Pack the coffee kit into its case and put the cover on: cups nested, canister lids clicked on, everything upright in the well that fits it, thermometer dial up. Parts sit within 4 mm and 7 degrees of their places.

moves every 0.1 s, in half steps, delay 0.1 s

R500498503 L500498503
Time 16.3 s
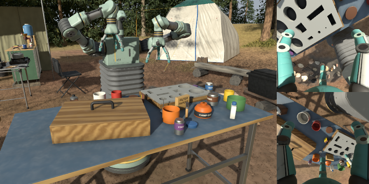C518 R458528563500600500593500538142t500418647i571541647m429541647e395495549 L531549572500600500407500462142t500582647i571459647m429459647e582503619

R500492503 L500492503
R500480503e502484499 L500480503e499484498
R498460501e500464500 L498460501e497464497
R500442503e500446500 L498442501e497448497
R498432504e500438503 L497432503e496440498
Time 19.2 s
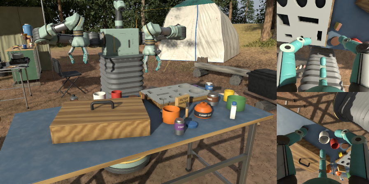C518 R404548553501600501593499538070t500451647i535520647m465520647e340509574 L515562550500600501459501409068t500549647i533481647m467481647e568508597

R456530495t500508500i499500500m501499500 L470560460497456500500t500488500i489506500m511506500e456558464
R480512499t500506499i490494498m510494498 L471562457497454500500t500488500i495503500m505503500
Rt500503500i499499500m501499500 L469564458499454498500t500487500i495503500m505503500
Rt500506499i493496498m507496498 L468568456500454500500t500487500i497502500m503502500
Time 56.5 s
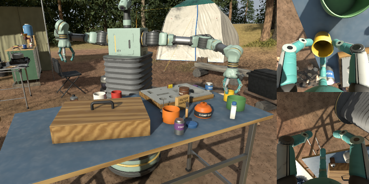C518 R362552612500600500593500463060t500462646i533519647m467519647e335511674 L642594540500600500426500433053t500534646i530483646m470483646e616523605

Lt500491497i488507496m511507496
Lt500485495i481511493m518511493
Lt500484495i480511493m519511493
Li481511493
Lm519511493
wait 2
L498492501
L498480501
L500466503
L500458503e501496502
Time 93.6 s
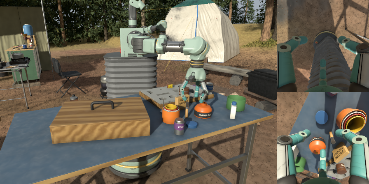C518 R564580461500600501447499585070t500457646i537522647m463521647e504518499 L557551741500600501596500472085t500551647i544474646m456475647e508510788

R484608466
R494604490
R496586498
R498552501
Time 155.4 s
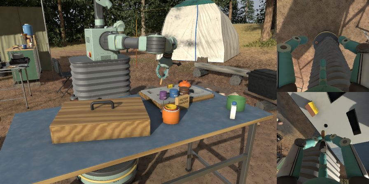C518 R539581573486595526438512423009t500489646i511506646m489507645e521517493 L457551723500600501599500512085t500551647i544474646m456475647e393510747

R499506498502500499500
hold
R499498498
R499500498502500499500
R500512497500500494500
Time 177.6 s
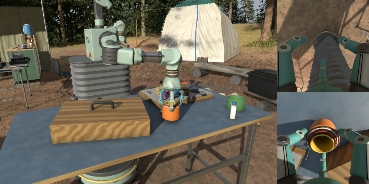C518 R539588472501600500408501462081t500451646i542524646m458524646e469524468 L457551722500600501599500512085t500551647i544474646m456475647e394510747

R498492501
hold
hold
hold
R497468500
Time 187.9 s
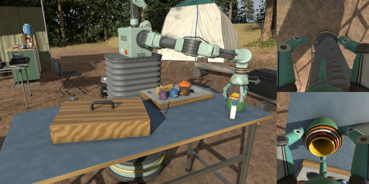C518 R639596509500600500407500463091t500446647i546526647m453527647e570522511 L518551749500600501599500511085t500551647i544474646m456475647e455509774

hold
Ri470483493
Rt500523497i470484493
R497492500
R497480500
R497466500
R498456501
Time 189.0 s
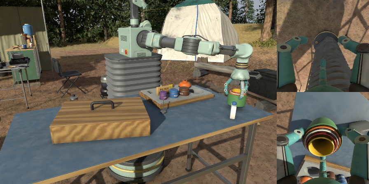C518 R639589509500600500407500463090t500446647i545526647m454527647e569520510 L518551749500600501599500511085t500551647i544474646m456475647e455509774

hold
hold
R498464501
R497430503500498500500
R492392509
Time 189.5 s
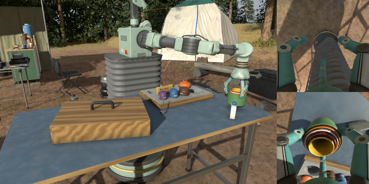C518 R639587508500600500407500463090t500446647i545526647m454527647e569520510 L519551749500600501599500511085t500551647i544474646m456475647e455509774

R481378521
R461394547
R441424575503500500500
R423460598504500502500
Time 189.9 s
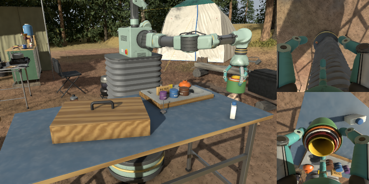C518 R636569513501600500408500462090t500446647i545526647m454527647e566516508 L518551749500600501599500511085t500551647i544474646m456475647e455509774

R413482607505500503500
R409494612
R409496612505500503500
R411496614505500503500
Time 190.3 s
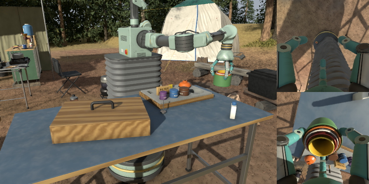C518 R620565533500600502408501462090t500446647i545526647m454527647e557515503 L518551749500600501599500511085t500551647i544474646m456475647e455509774

R409498612505500503500
R409500612505500503500
R411506608505500503500
R422532596
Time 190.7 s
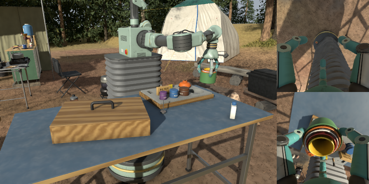C518 R605566552499600504408500462090t500446647i545526647m454527647e555515502 L518551749500600501599500511085t500551647i544474646m456475647e455509774

R437560580504500502500
R458580552
R478576527504500502500
R491552508
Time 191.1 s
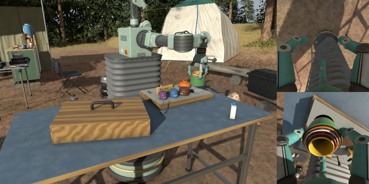C518 R597577563498600506408500462090t500446647i545526647m454527647e556516502 L518551749500600501599500511085t500551647i544474646m456475647e455509774

hold
hold
R497496500
hold
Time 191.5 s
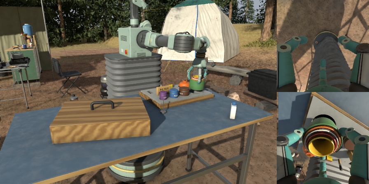C518 R597581563498600506408500462090t500446647i545526647m454527647e556516502 L518551749500600501599500511085t500551647i544474646m456475647e455509774

R497498500
R499510498
R499524498500502500500
R499530498
R497526500
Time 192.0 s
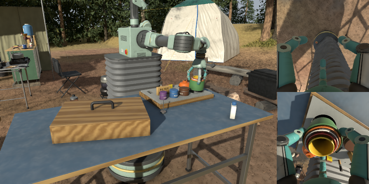C518 R597584563497600506407500462090t500446647i545526647m454527647e557517503 L518551749500600501599500511085t500551647i544474646m456475647e455509774

R499514498
R500504494
R502498493
R499498493499500498500
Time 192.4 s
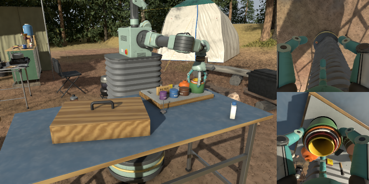C518 R597587562497600506407500462090t500446647i545526647m454527647e557517503 L518551749500600501599500511085t500551647i544474646m456475647e455509774

R499502498497500497500
R497508503495500497500
R495512507492500497500
R494516508490500495500
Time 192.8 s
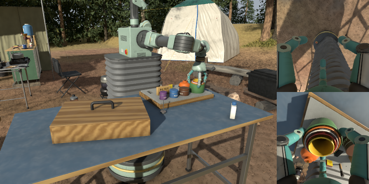C518 R597588562499600505407501462090t500446647i545526647m453526647e558517503 L518551749500600501599500511085t500551647i544474646m456475647e455509774

R495518507492500497500
R495520504
R497518503497500500500
R496516501
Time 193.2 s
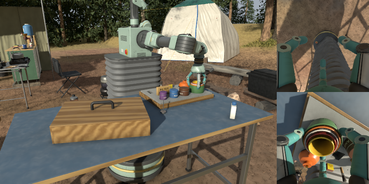C518 R597592563500600500407500462090t500446647i545526647m453526647e560519504 L518551749500600501599500511085t500551647i544474646m456475647e455509774

R498508501
hold
hold
hold
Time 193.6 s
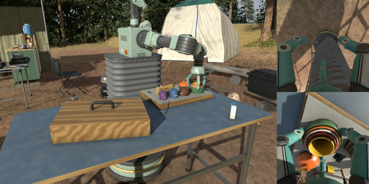C518 R597594563500600500407500463091t500446647i545526647m453526647e560519505 L518551749500600501599500511085t500551647i544474646m456475647e455509774

hold
R497498500t500517498i477488495m523487496
R497496500t500506500i492496500m508495500
R497494500t500499500i501500500m499500500
R499488498t500498500i502501500m498501500
R499470498t500497500i503502500m498502500
R499450498t500496500i503502500m497502500
R497438500t500494500i507504500m494504500
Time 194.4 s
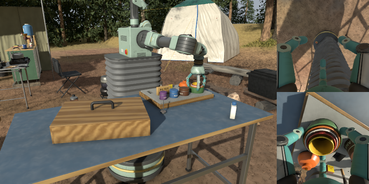C518 R597591563500600500407500462097t500443647i548527647m451528647e560518504 L518551749500600501599500511085t500551647i544474646m456475647e455509774

R497440500t500496500m496503500
R497458500
hold
hold
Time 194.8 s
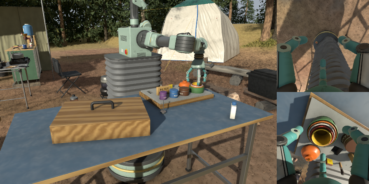C518 R596583563500600500407500463108t500438647i554531647m447531647e559517504 L518551749500600501599500511085t500551647i544474646m456475647e455509774

hold
R506480482t500508500i497498500m503498500
R511466461t500516500i490494500m510494500
R523462425t500514500
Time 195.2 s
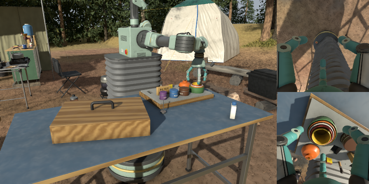C518 R597580561500600500407500463099t500445647i551529647m449529647e557516503 L518551749500600501599500511085t500551647i544474646m456475647e455509774

R529476399t500507500i490494500m510494500
R535488378i490494500m510494500
R536496371t500501500i490494500m510494500
R538498370t500506500i489494500m510494500e461492486
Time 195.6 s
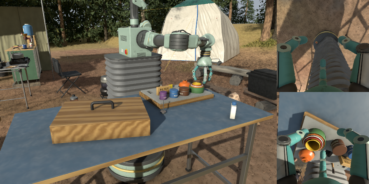C518 R603577542500600500407500463075t500452647i539522647m462522647e548513499 L518551749500600501599500511085t500551647i544474646m456475647e455509774

R538498372t500511500i489494500m510494500e470498489
R538498372t500512500i489494500m511494500e482500494
R536496374t500512500i490495500m510494500e489500496
R536498374t500512500i495497500m505497500
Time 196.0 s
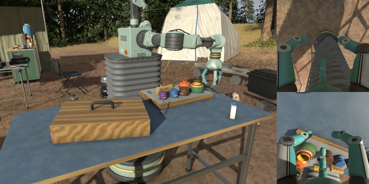C518 R610577520500600500407500463048t500465647i526515647m473515647e543513497 L518551749500600501599500511085t500551647i544474646m456475647e455509774

R536498374t500506500i496498500m504498500
R538498372t500505500
R538498372t500503499i494496498m507496498
R538500375t500501500i499499500m501499500
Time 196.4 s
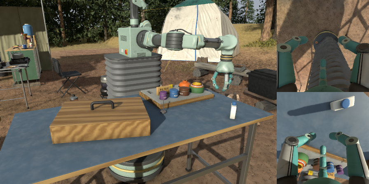C518 R617577499500600501407500463036t500473647i522513647m478513647e546513498 L518551749500600501599500511085t500551647i544474646m456475647e455509774

R534508383t500501500
R527522408497498500500
R517534437i501501500
R508528469i501501500
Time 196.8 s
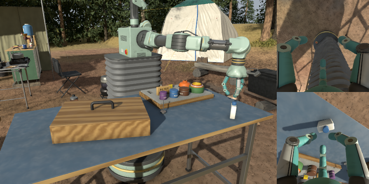C518 R622581482500600500407500462035t500474647i522512647m478513647e555516502 L519551749500600501599500511085t500551647i544474646m456475647e455509774

R502514487
R497502497499500498500
hold
hold
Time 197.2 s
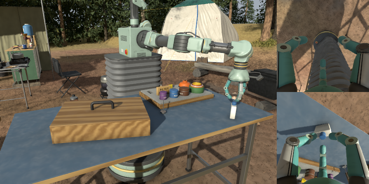C518 R622583480500600500408500462036t500474647i522513647m478513647e556516502 L518551749500600501599500511085t500551647i544474646m456475647e455509774

R497510503
R497524503
R495534504
R495532504
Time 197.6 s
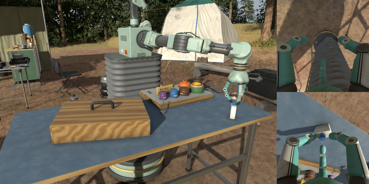C518 R622587480500600500408500462036t500474647i523513647m478513647e556517502 L518551749500600501599500511085t500551647i544474646m456475647e455509774

R495522504
R497508503502500499500
hold
hold
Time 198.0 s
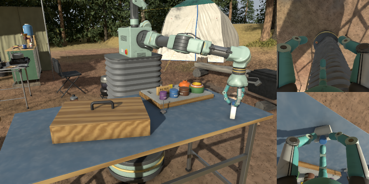C518 R622590481500600500408500462036t500474647i523513647m478513647e556517502 L518551749500600501599500511085t500551647i544474646m456475647e455509774

hold
Rt500505500i495497500m505497500
hold
Rt500505500m505497500
Rt500505500i495497500m505497500
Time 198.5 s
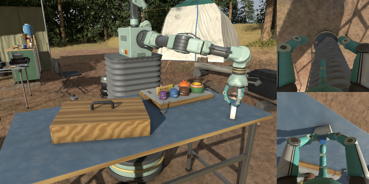C518 R622590480500600500408500462027t500478647i519511647m482511647e556517502 L518551749500600501599500511085t500551647i544474646m456475647e455509774

Rt500505500i495497500m505497500
Rt500505500i495497500m505497500
Rt500505500i495497500m505497500
Rt500503499i496497498m505497498
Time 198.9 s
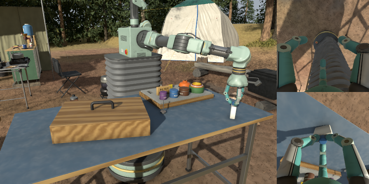C518 R622590480500600500408500462018t500483647i515509647m486508647e556517502 L518551749500600501599500511085t500551647i544474646m456475647e455509774

Rt500509495i488493493m512493493
Rt500515491i481489487m519489487
Rt500517491i479489486m520488486
Rt500516492i480489487
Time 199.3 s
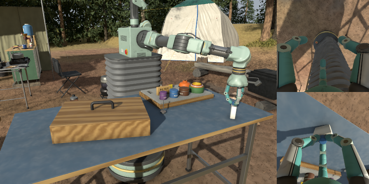C518 R622590480500600500408500462015t500484646i514507646m488507647e556517502 L518551749500600501599500511085t500551647i544474646m456475647e455509774

Rm519489487
R498494501
R498486501
R498472501
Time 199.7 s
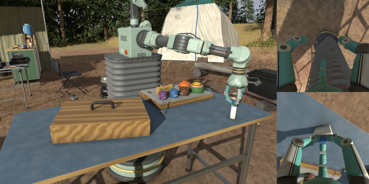C518 R622590480500600500408500462014t500484646i513508646m488507646e556517502 L518551749500600501599500511085t500551647i544474646m456475647e455509774

R498462501
R497456500
R496462501
R496474501
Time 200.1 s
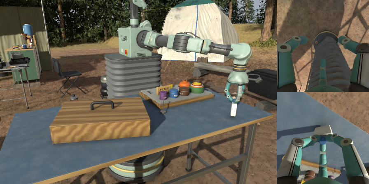C518 R622584480500600500408500462014t500484646i513508646m488507646e555516502 L518551749500600501599500511085t500551647i544474646m456475647e455509774

hold
R498494501
hold
hold
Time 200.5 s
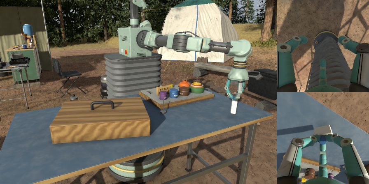C518 R622582480500600500408500462014t500484646i513508646m488507646e555516502 L518551749500600501599500511085t500551647i544474646m456475647e455509774

R498464501
R497430503
R497392505
R493378517500498500500
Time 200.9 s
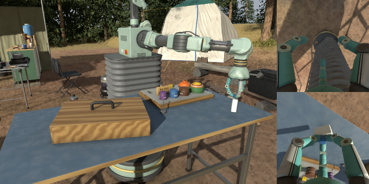C518 R622576480500600500408500462014t500484646i513508646m488507646e555515502 L519551749500600501599500511085t500551647i544474646m456475647e455509774

R490392538500488500500
R487418564500476500500
R481452591498462501500e475496487
R476474610500456500500e474498488
